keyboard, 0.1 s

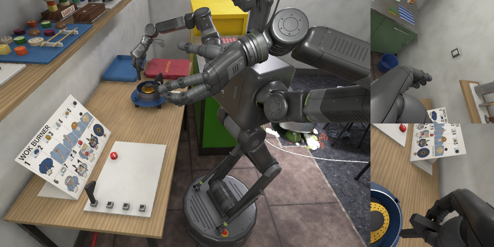R -293 655 1242, -25 96 16, -56 -1 -83, 8, tips 15 35 124, 24 58 125, 6 58 125, -10 42 56, -22 42 51. L -24 217 406, -92 16 37, 29 -36 88, 96, tips 15 12 123, 21 -106 124, 4 -106 125, -13 -107 122, -28 -104 102. Base. Camera 901, -1 68 74, 100 1 0

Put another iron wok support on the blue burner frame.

R> a2 f7 w15 e3 x8
